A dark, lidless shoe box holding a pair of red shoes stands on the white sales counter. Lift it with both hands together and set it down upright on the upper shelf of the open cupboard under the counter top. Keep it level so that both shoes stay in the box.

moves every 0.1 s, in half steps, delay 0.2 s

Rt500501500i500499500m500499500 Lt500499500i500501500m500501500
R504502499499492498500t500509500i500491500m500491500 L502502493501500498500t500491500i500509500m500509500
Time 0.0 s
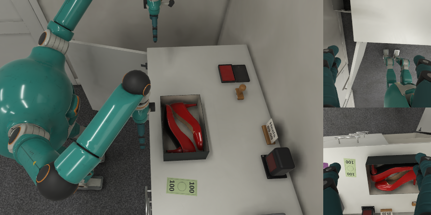C558 R483683344501600500494500600126t500425646i512574647m488574647e438645288 L492684468499600501505501400126t500575645i512426647m488426647e427646498

R510506497498480494500t500512500i500488500m500488500 L506504484503500495500t500488500i500512500m500512500
R515510496496468493500t500511500i500489500m500489500 L509506473504498493500t500489500i500511500m500511500
R519510495496460491500t500508499i500490499m500490499 L512510466504498491500t500492500i500511500m500511500
R521512494493452489500t500507500i500489500m500489500 L514512459505498488500t500493500i500511500m500511500
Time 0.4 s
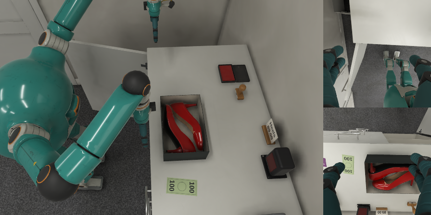C558 R485684344503600499484501599112t500435646i512564647m488564647e438646288 L493685466501600502506502400112t500565646i512436647m488436647e427646498

R525514493491444488500t500506500i500489500m500489500 L517512454505498486500t500494500i500511500m500511500
R529516492489438489500t500506500i500488500m500488500 L518512450507498486500t500494500i500511500m500511500
R531516492486436487500t500507500i500489500m500489500 L519514447509498485500t500494500i500511500m500511500
R533518491484432486500t500508500i500489500m500489500e500508494 L523516444508496483500t500493500i500511500m500511500e522502475
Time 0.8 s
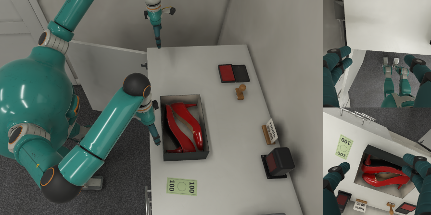C558 R490687343512599496449510585091t500443646i512551647m488551647e440648287 L496687457510599506508505400091t500557646i512448647m488448647e429645495

R533520491480428487500t500508500i500488500m500488500e501506496 L523518440508496481500t500492500i500511500m500511500
R535520491476426488500t500509500i500488500m500488500 L523520438508498481500t500491500i500512500m500512500
R537522490472424489500t500509500i500488500m500488500 L522518436508498481500t500491500i500512500m500512500
R537524490470424487500t500509500i500488500m500488500 L524520434508496481500t500491500i500512500m500512500
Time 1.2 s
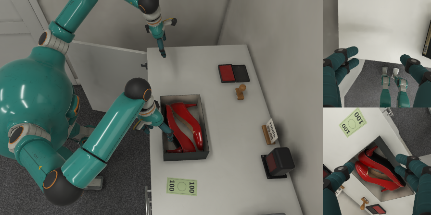C558 R497691341525597492415525546069t500452646i512538647m488538647e440650286 L501691444523597513511511401070t500549646i512461647m488461647e434644489

R535524493466424488500t500510500i500495500m500495500 L523520432509496479500t500491500i500511500m500511500
R535526491463424491500t500512500i500494500m500494500e503510495 L522520434509498481500t500489500i500506500m500506500
R535526493461426492500t500512500e501508496 L522522436509498481500t500488500i500504500m500504500
R533526491461430492500t500502500i500498500m500498500e503510495 L525524438508496481500t500488500
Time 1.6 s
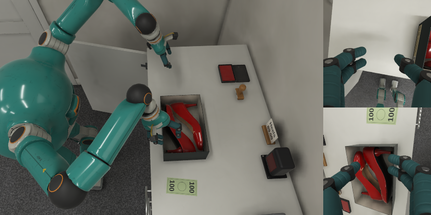C558 R506696339539591487408537486047t500463646i512527647m488527647e442654285 L507695430536591520515516402046t500538646i512475647m488475647e439643479

R533526491457432495500t500508498i500492498m500492498e505512497 L523526438508496481500t500493498i500507498m500507498
R531526492457436495500t500505500i500499500m500499500e506510500 L522526442508498481500t500496500i500501500m500501500
R527528493457440495500t500509498i500495499m500495499e504510499 L519528445508498483500t500498500
R525526493458446497500t500514496i500491497m500491497 L518526450508498483500
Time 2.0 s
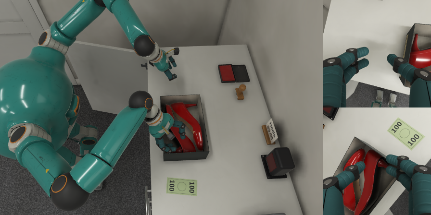C558 R514701337551585483432527432032t500472645i512521646m488521646e443656284 L512700417547584527520520404029t500526645i512479646m488479646e444643466

R523524494460452496500t500500501i500502500m500502500 L517526454506498484500t500499500i500498500m500498500
R520524497462456498500t500497502 L516524459505498486500
R518522497465462499500 L513524463505498488500e508508450
R514518496471468499500 L511520470506498490500
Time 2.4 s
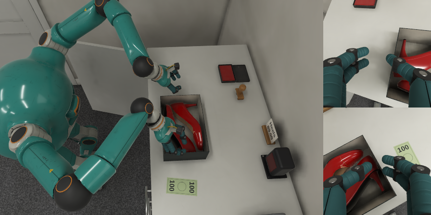C558 R519707335560577479465502406020t500481644i512518645m488518645e444658284 L516706406556576532524522406030t500525646i512478647m488478647e448645453

R512514497475474500500t500499500 L508516475504498491500
R507512496484484500500 L504512484502500493500
R504506499494494500500 L503506495
R500500500 L500502500500500500500
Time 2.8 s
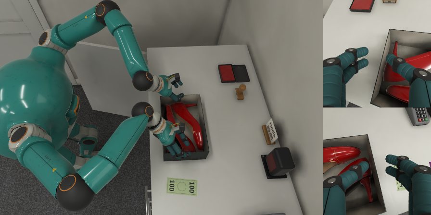C558 R522710335565572477486482403029t500476646i512523646m488523646e445659285 L519710400561571536527524407030t500524646i512477647m488477647e450647443

hold
Rt500501500 Lt500499500i500501500m500501500
R499510498t500506500i500496501m500496501 L500512500t500494500i500505500m500505500
R499526498 L502532501
R499538496t500506500i500495500m500495500 L502548501t500494500i500505500m500505500
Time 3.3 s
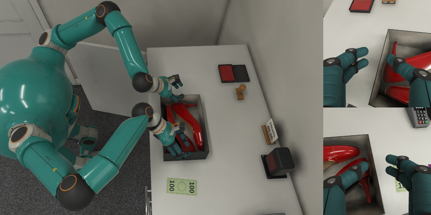C558 R523711335566572477488480403029t500476646i512523646m488523646e445660285 L519710400561570536527524407030t500524646i512477647m488477647e450648443

R499542498t500506500i500494500m500494500 L502554499t500494500i500505500m500505500
R499538498t500505500i500494500m500494500 L500548500t500494500i500505500m500505500
R500530500t500505500i500494500m500494500 L500536500t500494500i500505500m500505500
R498518501t500505500i500494500m500494500 L500520500501500502500t500494500i500505500m500505500
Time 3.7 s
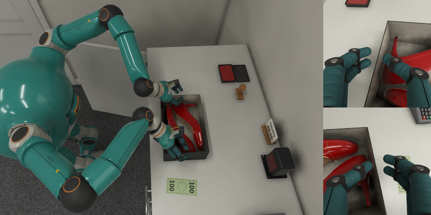C558 R523718334566572477488481403017t500483646i512518647m488518647e446663284 L519719400561570536527524407017t500517646i512482647m488482647e452652442

Rt500505500i500494500m500494500 L500508500t500494500i500505500m500505500
R500502500t500501500i500494500m500494500 Lt500494500i500505500m500505500
Ri500494500m500494500e499494502 Lt500499500i500505500m500505500
Rt500503499i500498499m500498499 L500500500t500500499i500505500m500505500
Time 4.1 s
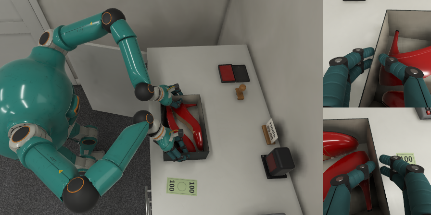C558 R522722334566572477488481403005t500489646i512511647m488511647e447664284 L519725400561571536527524407005t500510646i512488647m488488647e454654441

R500498500499500498500t500511496i500495497m500495497 Lt500497499i500501500m500501500
Rt500521490i500487493m500487493 Lt500485493i500508496m500508496
Rt500528483i500480488m500480488 Lt500475487i500515492m500515492
Ri500480489m500480489 Lt500471482i500521488m500521488
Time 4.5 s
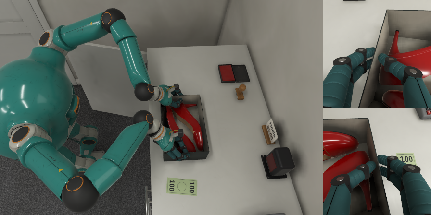C558 R522722334566572477488481403000t500490646i512507647m488507647e447664284 L519725400561571536527524407001t500510646i512492647m488492647e454654441

R499492498i500479489m500479489e501504496 L501492502e501494502
R499476498e501508489 L499476502499500498500e502490508
R499456498499500498500m500480489e499502490 L501456502t500474484e499480511
R499444498499500498500e496494491 L499444502501498498500e496476509
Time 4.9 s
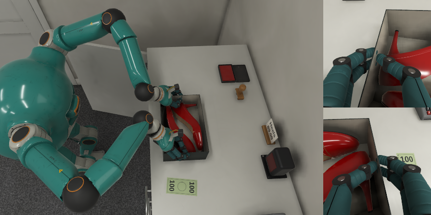C558 R522722334566571477488480403000t500492645i512506646m488506646e447664284 L519724400561571536527524407000t500507645i512493646m488492646e454654441

R499438498e495488495 L499438502e494472508
R499452498499500498500e495484497 L499452502501500498500e495474505
R498458501e494476502 L499458504e492470502
R500456500499500498500e492472502 L501456504e489464499
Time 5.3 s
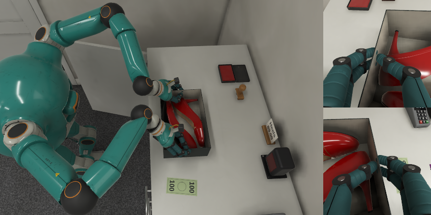C558 R522710334567571478488481403000t500492645i512506646m488506646e447663282 L519713400562570536527524407000t500507645i512493646m488492646e453649443

R499458498e491472504 L499460502e487468497
R499460498e489472505 L499460502e484470496
R499462498e487474507 L501460502e482472494
R499470498e486478510 L501470504500498500500e481478491
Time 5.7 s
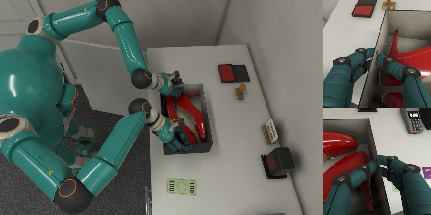C558 R522701334568570478488481403000t500492645i512506646m488506646e445657283 L519704400563569536527524407000t500507645i512493646m488492646e450642443

R501484498499502502500e485484512 L501486502501498502500e478488487
R502508499499502504500e493502512 L503508503501500504500e487506491
R502518499e499514504 L503518503
hold
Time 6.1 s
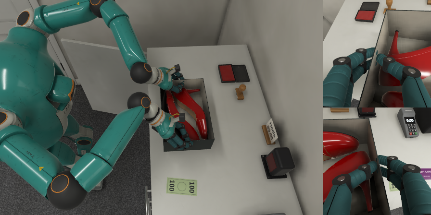C558 R522694334567570477488481403000t500492645i512506646m488506646e442652285 L519697400562570536528524407000t500507645i512493646m488492646e446637441

R501496498
hold
L497492505500498500500
R488498503500500500500 L488498509
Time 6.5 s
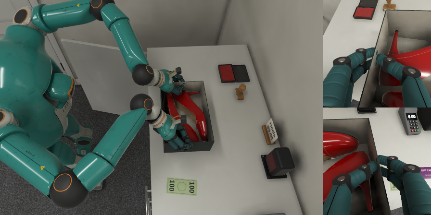C558 R523697334566572477488480403000t500492645i512506646m488506646e442654286 L519700400561571536526524407000t500507645i512493646m488492646e446639441

R473504509 L475504517499498498500
R449508520 L453508527
R429512527 L431512535
R416516535498500501500 L416516541
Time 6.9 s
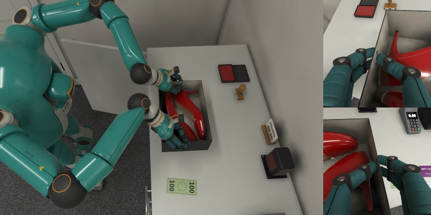C558 R520698335566572478488481403000t500492645i512506646m488506646e442654285 L517700401561571536527524407000t500507645i512493646m488492646e446638443

R411520538499500502500 L410520544501498502500
R407522539 L406522545501498504500
R405522540499502504500 L406522545
R403522540 L406522545501498504500
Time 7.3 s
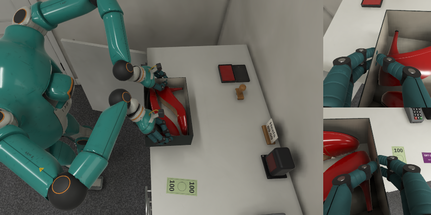C558 R505701342566572478489480403000t500492645i512506646m488506646e442655285 L502704407561571535527523407000t500507645i512493646m488492646e444634454

R405522540e522500536 L406522545
R405522540499500502500e523478548 L406522545
R407522539e527460563 L406524545
R413524537e527458571 L414526541
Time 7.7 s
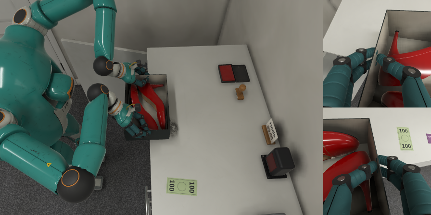C558 R483708352565573478489480403000t500492645i512506646m488506646e445657290 L479710417560572535526524407000t500507645i512493646m488492646e442632463

R423528531e524466574 L425530536
R444536523e518474570 L443538527
R462554514e516486562 L461554518
R479572506e516504554 L480572511
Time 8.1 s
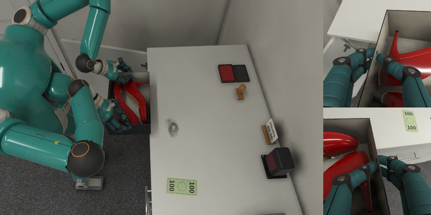C558 R464713360564573478489480403000t500492645i512506646m488506646e451650305 L461716426559572535526524407000t500507645i512493646m488492646e442633466

R490588501e515536540 L491588506
R495598497e515564527 L497600503
R499602496e511576520 L499602502
R498606501e508580521 L500606506
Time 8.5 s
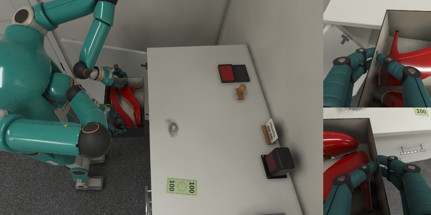C558 R459729362564573478489480403000t500492645i512506646m488506646e454653317 L456731428559572536527524407000t500507645i512493646m488492646e447645462

R500602506 L503604512
R502602516501500502500 L504602522502498501500
R505600526504498501500 L506600531502498499500e498572501
R509594535508494498500 L511594543505496497500e495566503
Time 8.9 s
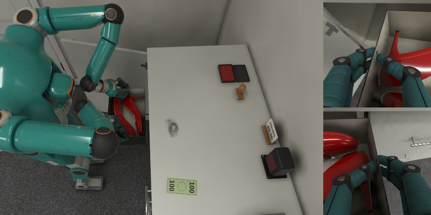C558 R459751363564573477489480403000t500492645i512506646m488506646e456670322 L456753429559572536527524407000t500507645i512493646m488492646e450663458

R509592541509492496500 L511594549507494496500t500475485i500521488m500522488e491568504
R510592545511490495500 L512594553507494496500
R512592544512488497500 L514592552507494496500
R517592539510490499500 L519592547508494498500
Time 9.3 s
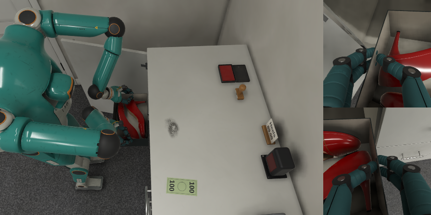C558 R461772371565574483492485402000t500492645i512506646m488506646e454686328 L458775436559570539529527408000t500507645i512493646m488492646e448679458

R521592534510492499500 L523592541506494500500
R525586524506494500500e477550523 L525586533504496501500
R527574516e479540522 L527574524504498499500
R525556508502498499500e483532515 L525558516
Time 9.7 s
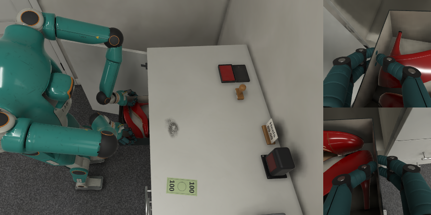C558 R465793380567574493498492400000t500492645i512506646m488506645e449700334 L462795446558568545533530411000t500507645i512493646m488492646e444694459

R517540502 L519542509
R510520497i500481489m500481490 L512520505
R505506497 L505506505
R501500498
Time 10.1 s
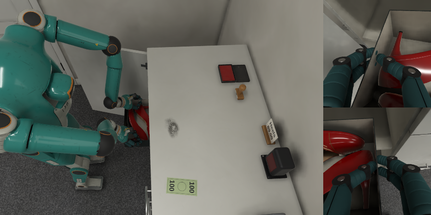C558 R470806383567574495500494400000t500492645i512506646m488506645e445707337 L467808449558568546534531411000t500507645i512492646m488492646e441703457

hold
hold
R493512498499500502500e499520488 L495512505501498502500e499516511
R487534497499500504500e506544484 L489534505501498504500e500548531
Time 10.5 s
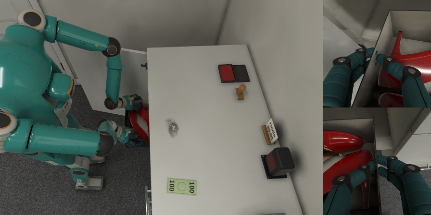C558 R471807383567574496500494400000t500492645i512506645m488506645e444708338 L467809449558568545533531411000t500507645i512492646m488492646e440704457

R486548495e521556492 L486550504e503574543
R501542498e533550502 L500544506e508576546
R512528497e538538502 L514526507e510564545
R516510498499500496500e532520502 L518508506502500493500e504544540
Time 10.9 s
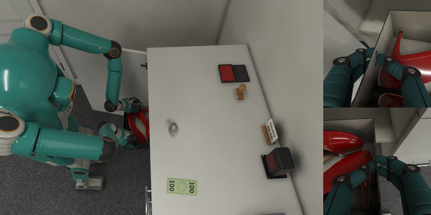C558 R468816383565576496500494400000t500492645i512506645m488506645e445716336 L464819448556570545533531411000t500507645i512492646m488492646e440714462

R516492498498500494500e519500501 L518490506e496522530
R512486497 L514486507503498495500
hold
hold
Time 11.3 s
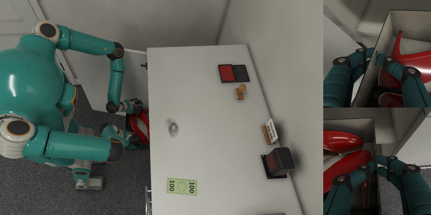C558 R471818383567574496500494400000t500492645i512506645m488505645e451722337 L467820448558568545533531411000t500507645i512492646m488492646e441724471

hold
R518500497t500527483i500481490m500482491 L519500508t500476486i500522488m500523487e510490491
R538500496 L538500511e518482481
R563502496 L563500510e517482479
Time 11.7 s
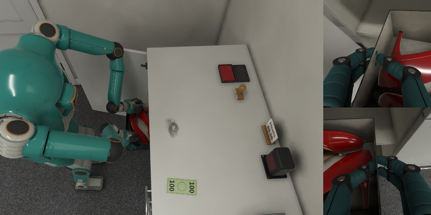C558 R471818383567574496500494400000t500492645i512506645m488505645e451722337 L467820448558568545533531411000t500507645i512492646m488492646e440724471

R580504498 L580502512
R591502501 L592502513
R593502500 L595502514
R593502498 L592500513
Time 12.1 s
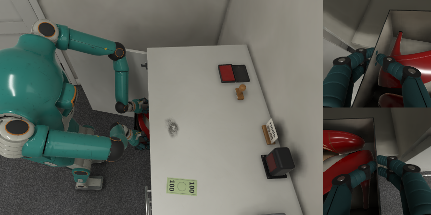C558 R485819384567574496500494400000t500492645i512506645m488505645e452720337 L482821449558568545534531411000t500507645i512493646m488492646e444721467

R588502497 L586500512
R581500499 L580500514
R572500498 L571500512504500499500
R562500498 L561500513
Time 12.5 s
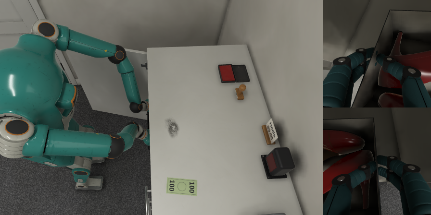C558 R502819385567574496500494400000t500492645i512506645m488505645e452719340 L499822450558568545534531411000t500507645i512493646m488492646e445721462

R553502496 L551502511502498499500
R538510496 L538510513
R528516495 L525518510
R515518494 L513520511
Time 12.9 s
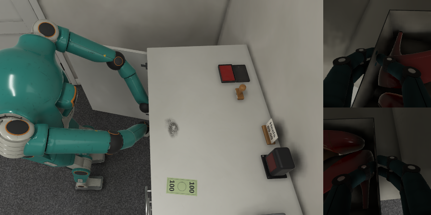C558 R516821386567574496500494400000t500492645i512506645m488505645e450722345 L513823451558567546533531411000t500507645i512492646m488492646e443724455

R507516494 L505514511
L501508510
R502504493
hold
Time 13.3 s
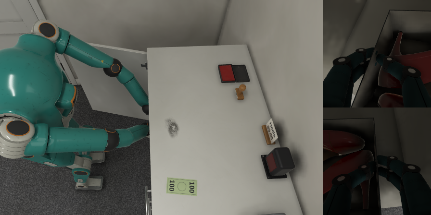C558 R519824386567574496500494400000t500492645i512506645m488505645e445726350 L516826451559567545533531411000t500507645i512492646m488492646e440730448

hold
Rt500515493i500490496m500491496 Lt500488494i500512494m500513494
Rt500501500i500499500m500499500 Lt500500501i500501500m500501500
Rt500499500i500501500m500501500 Lt500501500i500499500m500499500
Rt500498500i500503500m500503500 Lt500502500i500497500m500497500
Rt500498499i500504500m500504500 Lt500503500i500496500m500496500
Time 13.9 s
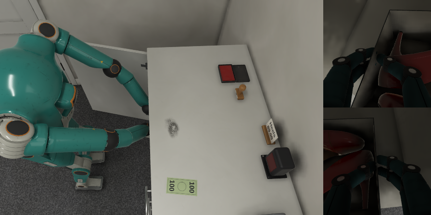C558 R519824386567574496500494400000t500490646i512506646m488506646e445727350 L516826451559567546533531411000t500508645i512491647m488491647e439730448

Rt500496499i500507500m500508500 Lt500507500i500494500m500494500
Rt500495499i500507501m500507501 Lt500507500
Rt500495500 Lt500507500
Rt500497500m500503501 Lt500506501
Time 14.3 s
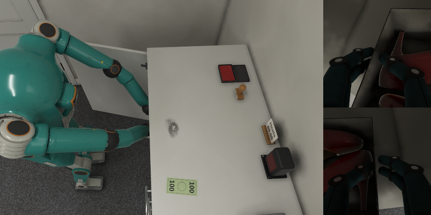C558 R519824385567574495500493400006t500486645i512510646m488509646e445727350 L516827452558567546534532411006t500512645i512488647m488488647e439731448

Rt500500501 Lt500506501
Rt500501500i500501500
Rm500501500
R496492501t500501500 L495494497
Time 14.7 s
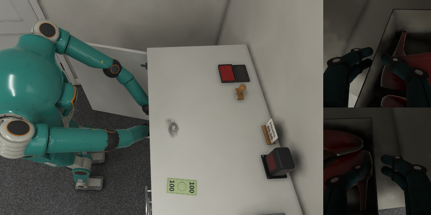C558 R519824385567574495500493400015t500482646i512514646m488515647e445727350 L516827452558567547534532412014t500516645i512485647m488484647e439730448

R487476499 L488476495t500504502
R479460497 L481460497
R468452498e542444464 L470452497t500498500
R456460497 L454460498t500496500
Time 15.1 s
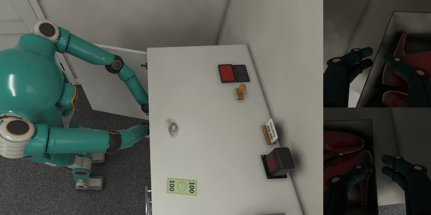C558 R517821385567574495500493400015t500483646i512515646m488515647e448724347 L514823452558567546534532412018t500520646i512485647m488484647e442727452

R441476497 L441476497t500496499
R422490496 L424488495
R410492495 L409494493e501486527
R401494495 L401496495
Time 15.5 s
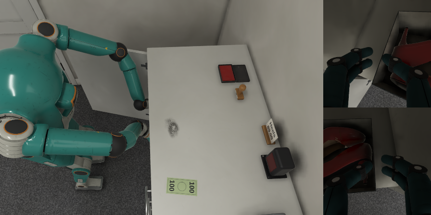C558 R506814385567574495500493400015t500483646i512515646m488515647e455715340 L503816451558567546534532411015t500517646i512485647m488484647e446717463

R400496495 L401496495
R414498494e497508497 L414496494
R433496497e497506503 L433498497
R458498499e497504503 L458500499
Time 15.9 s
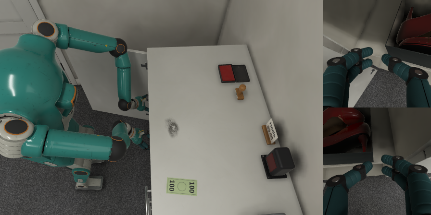C558 R485812383567574496501494400015t500483646i512515646m488515647e455715336 L482815450558567546534532411015t500517645i512485647m488484647e446716468

R483500498 L483500498
hold
L500500500500500500500
R501500502 L500500500
